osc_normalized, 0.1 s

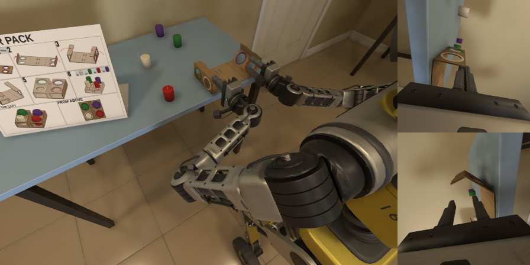R 512 -104 864, 100 3 0, 0 -1 -100, 40. L 507 71 866, 100 3 0, 0 0 100, 2. Base. Camera 43 401 1336, 50 -27 -82, -50 -87 -2

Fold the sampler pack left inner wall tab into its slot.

[0.003, 0.002, 0.000, 0.004, 0.008, -0.002, 0.28, 0.000, 0.000, 0.000, 0.000, 0.000, 0.000, 1.00, 0.000, 0.000, 0.000]
